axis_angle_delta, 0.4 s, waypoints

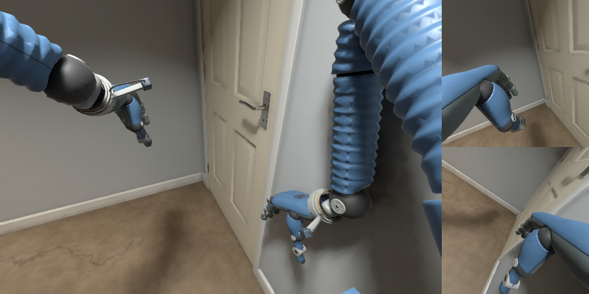R 431 -417 657, 0 0 -100, 100 0 0, 154, tips 26 -17 196, 37 167 199, 7 168 200, -22 168 194. L 748 -40 995, 29 -28 -91, -95 1 -30, 75, tips 27 -24 198, 37 -125 200, 7 -125 200, -22 -125 194. Head -23 29. Camera 101 -38 1268, 80 -34 -50, -40 -92 0

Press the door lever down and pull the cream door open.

right position: 0.0 0.0 0.0; rotation: -0.77 -0.63 -0.12 0.1
left position: 0.2 -14.1 0.8; rotation: -0.71 -0.69 -0.15 26.8; gripper: 7.1; thumb: 0.0 -0.3 0.0; index: 0.0 0.1 0.0; middle: 0.0 0.1 0.0; ring: 0.0 0.0 0.0
